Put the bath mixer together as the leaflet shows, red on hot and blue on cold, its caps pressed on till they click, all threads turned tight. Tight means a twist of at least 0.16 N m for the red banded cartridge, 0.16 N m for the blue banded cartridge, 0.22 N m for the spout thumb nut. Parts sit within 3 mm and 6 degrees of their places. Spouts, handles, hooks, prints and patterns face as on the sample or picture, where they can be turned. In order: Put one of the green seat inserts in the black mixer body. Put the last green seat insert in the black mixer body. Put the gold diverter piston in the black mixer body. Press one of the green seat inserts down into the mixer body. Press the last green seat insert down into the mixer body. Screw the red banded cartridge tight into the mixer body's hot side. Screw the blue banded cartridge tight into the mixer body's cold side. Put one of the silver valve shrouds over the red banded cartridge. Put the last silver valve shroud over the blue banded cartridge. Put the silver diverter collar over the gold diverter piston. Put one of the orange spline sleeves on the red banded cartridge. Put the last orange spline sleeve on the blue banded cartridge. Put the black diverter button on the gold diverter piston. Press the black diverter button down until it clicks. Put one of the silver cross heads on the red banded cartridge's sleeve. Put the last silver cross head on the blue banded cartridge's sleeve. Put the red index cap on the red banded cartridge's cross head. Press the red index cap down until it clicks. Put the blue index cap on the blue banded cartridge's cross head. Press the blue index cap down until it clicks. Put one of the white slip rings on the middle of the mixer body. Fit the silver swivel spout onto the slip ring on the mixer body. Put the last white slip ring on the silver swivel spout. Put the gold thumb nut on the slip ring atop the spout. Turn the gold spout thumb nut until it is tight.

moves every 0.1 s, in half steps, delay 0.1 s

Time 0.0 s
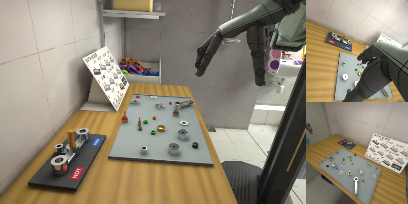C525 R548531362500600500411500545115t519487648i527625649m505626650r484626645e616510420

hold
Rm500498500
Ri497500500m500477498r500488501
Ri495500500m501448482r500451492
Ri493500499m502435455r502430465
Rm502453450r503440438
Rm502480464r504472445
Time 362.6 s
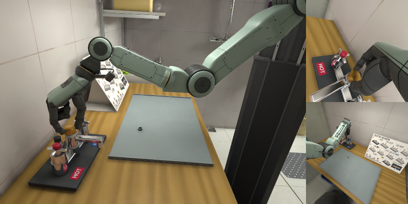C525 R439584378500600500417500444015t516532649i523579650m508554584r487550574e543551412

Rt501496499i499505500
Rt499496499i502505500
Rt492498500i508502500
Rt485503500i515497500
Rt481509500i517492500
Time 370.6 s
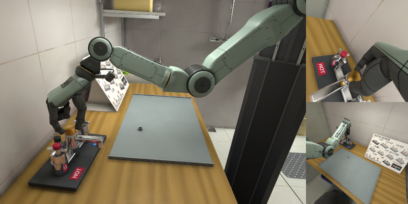C525 R439584378500600500417500444018t519531649i521581650m508554584r487550574e543551412

Rt489500500i511500500
Rt483506500i517495500
Rt483510499i517491499
Rt490510499i509491499
Rt499511500i500490499
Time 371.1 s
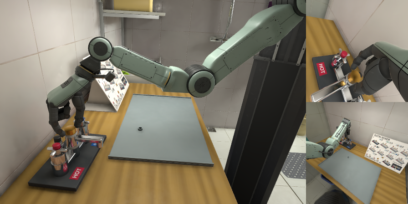C525 R439584378500600500417500444014t503533649i538579650m508554584r487550574e543551412

Rt507511500i494489498
Rt509511499i493489497
Rt510506500i495493498
Rt511505500i495493498
Rt512505499i494494497
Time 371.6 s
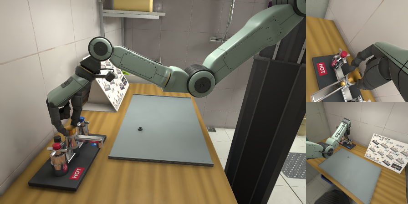C525 R439584378500600500417500444003t501541649i537571649m508554584r487550574e543551412

Rt513505498i492494497
Rt514506498i491494497
Rt514507498i491493497
Rt514509498i492492497
Rt514510497i493491497
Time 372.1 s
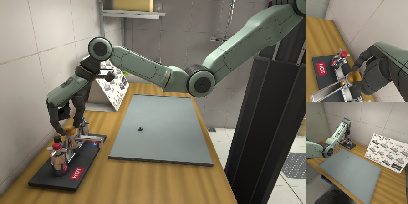C525 R439584378500600500417500444012t508534648i529577650m508554584r487550574e543551412

Rt513511497
Rt508498500i497503500
Rt506495500i499506500
Rt503496500i501505500
Rt494499500i508502500
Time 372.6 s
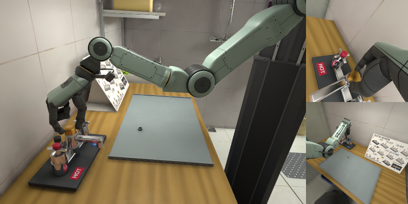C525 R439584378500600500417500444018t518530648i521581650m508554584r487550574e543551412

Rt485504500i515497500
Rt481509500i517492500
Rt486510500i512490500
Rt496510500i504490499
Rt505511499i496489498
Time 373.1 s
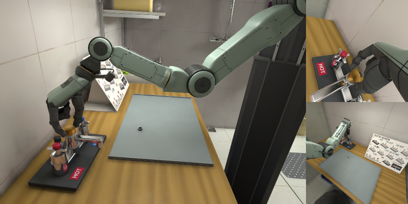C525 R439584378500600500417500444011t500535649i539577650m508554584r487550574e543551412

Rt509512499i493489497
Rt510507500i494492498
Rt511506500i495493498
Rt511505500i494494498
Rt513505499i493494497
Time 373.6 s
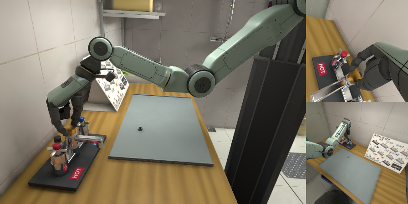C525 R439584378500600500417500444003t501541648i537572650m508554584r487550574e543551412

Rt515505499i492494497
Rt517505499i492494497
Rt518506498i491494497
Rt518507498i492492497
Rt517507498i494491497
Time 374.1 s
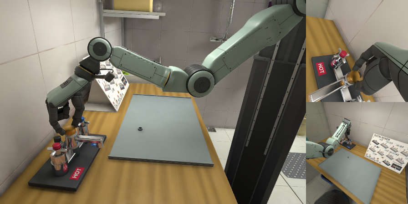C525 R438584379500600500417500444009t507537647i526578650m508554584r487550574e542551412

Rt512495501i496502500
Rt510491501i498506500
Rt507492501i500506500
Rt498496501i505503500
Rt488501500i512499500
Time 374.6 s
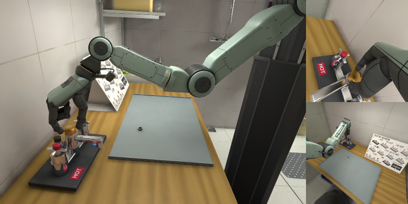C525 R439584378500600500417500444021t519528648i521584649m508554584r487550574e543551412

Rt482507500i517493500
Rt483510500i516491500
Rt492510500i508490500
Rt502511500i499490499
Rt509512499i494488497
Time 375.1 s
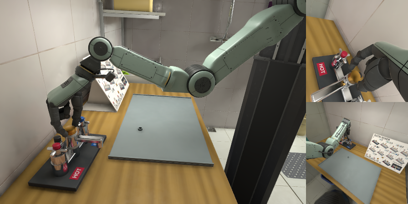C525 R439584378500600500417500444007t499538649i541574650m508554584r487550574e543551412

Rt511508500i494491498
Ri495493498
Rt510506500i494494498
Rt512505499i493494497
Rt514505499i492495497
Rt516505498i491495497
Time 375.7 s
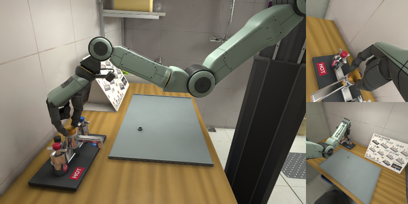C525 R439584378500600500417500444004t502540648i536572650m508554584r487550574e543551412

Rt518506498i491494497
Rt518507498i492492497
Rt518507499i494491497
Rt513507499
Rt511502500i498495499
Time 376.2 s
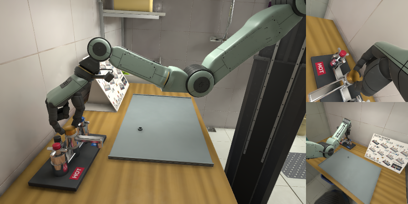C525 R438584379500600500417500444010t509537647i523578649m508554584r487550574e542551412

Rt510494501i499503500
R509496491t510491501i499507500
hold
R502500498
hold
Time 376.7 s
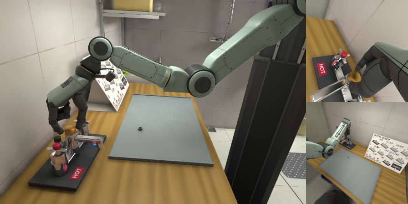C525 R439584378500600500417500444021t519529648i520584649m508554584r487550574e543551412

hold
hold
Rm500499504r500499503
Rt500500501m499498505r500499505
Rt500497501i499502501r500499505
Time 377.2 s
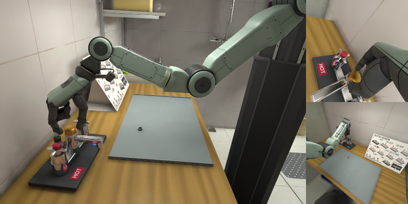C525 R439584378500600500417500444022t520528648i520585649m508553585r487550575e543551412

R500482502500502500500t500494501i499506501m500500502r500499503
R504454504500504500500t500491500i499508500
R522440520500508500500t500491500i500508500
R546446542500516500500
R566462560500520500500
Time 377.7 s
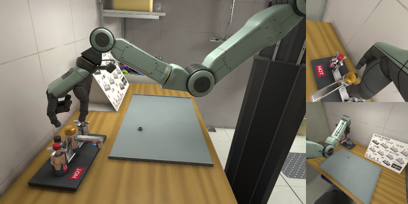C525 R441576380500600500415500447034t519519649i519593650m508552589r487548580e543551412

R577478571500520500500
R581490575500520498500
R583494575500522496500
R584496577502522496500
R584496577502520498500
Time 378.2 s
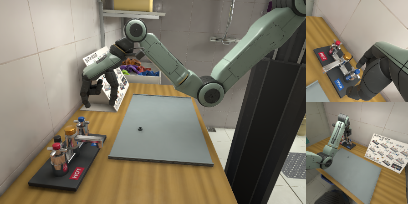C525 R461569399499600499406498465038t519517649i520595650m508552589r487548580e557564419

R579498573500520498500
R572504566500522496500
R555514551502518496500
R533524533502514498500
R518524516502508498500
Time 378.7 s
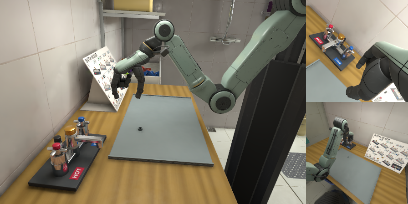C525 R481570417499600499401499483038t519516649i520595650m508552589r487548580e572573425

R507514505
hold
hold
hold
hold
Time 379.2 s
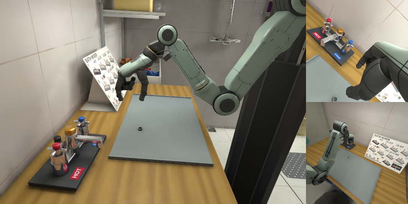C525 R483573419499600500401500487038t519516649i520595650m508552589r487548580e575575425

hold
hold
hold
hold
hold
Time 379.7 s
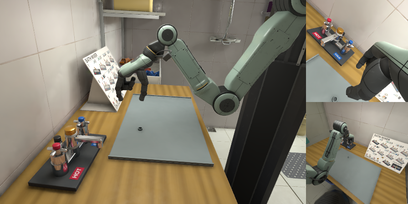C525 R483573419500600500401500487038t519516649i520595650m508552589r487548580e575575425

hold
hold
hold
hold
hold
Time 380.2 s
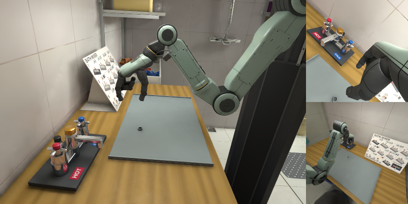C525 R483573419500600500401500487038t519516649i520595650m508552589r487548580e575575425

done
